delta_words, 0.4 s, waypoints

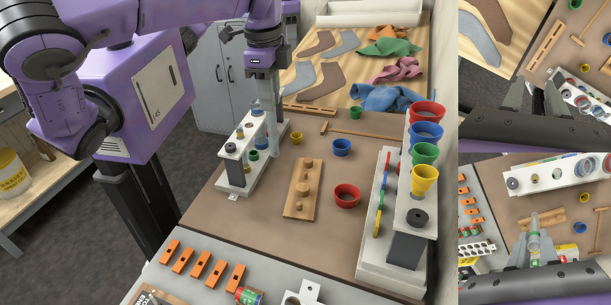R 33 323 547, 0 100 -1, 45 1 89, 21. L 136 347 922, 0 100 1, -11 1 -99, 37. Base. Camera 583, -10 63 77, 99 16 0

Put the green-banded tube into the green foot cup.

R left 50 up 48 away 104 tipaway 0 close 6 L right 0 B500500500
